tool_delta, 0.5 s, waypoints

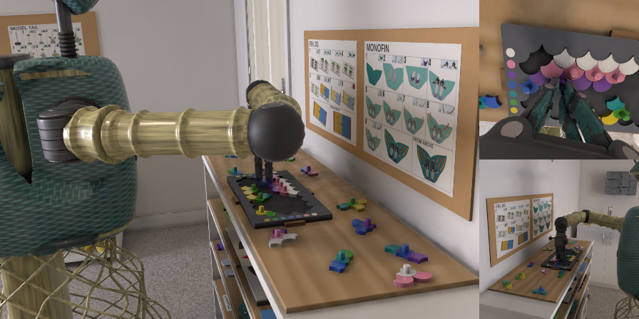R 50 418 1422, 0 100 0, 1 0 -100, 12. Base. Camera 479, -1 26 97, 100 5 0

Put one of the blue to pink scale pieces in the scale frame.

R500501509500500499489 B500500500
